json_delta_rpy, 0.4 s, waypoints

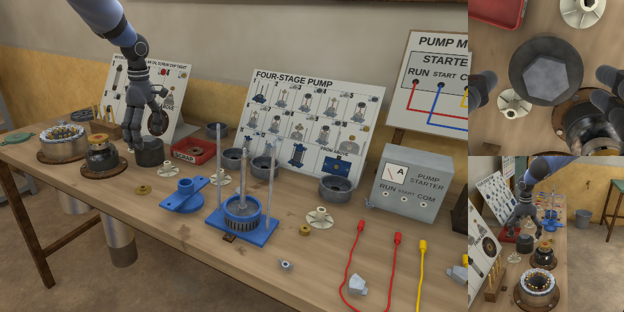R 808 124 94, 0 -1 -100, -87 -49 0, 107, tips 0 -66 177, 15 64 178, -15 64 178. Camera 407 -684 486, 62 63 -48, 72 -69 2

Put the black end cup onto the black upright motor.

{"arm": {"position": {"x": -0.3, "y": 0.2, "z": -37.7}, "rotation": {"roll": -0.1, "pitch": 0.1, "yaw": 0.0}, "grip": 0.71, "thumb": {"thumb_x": 0.0, "thumb_y": -0.4, "thumb_z": -0.1}, "index": {"index_x": 0.0, "index_y": 1.0, "index_z": 0.1}, "middle": {"middle_x": 0.0, "middle_y": 0.4, "middle_z": -0.2}}}
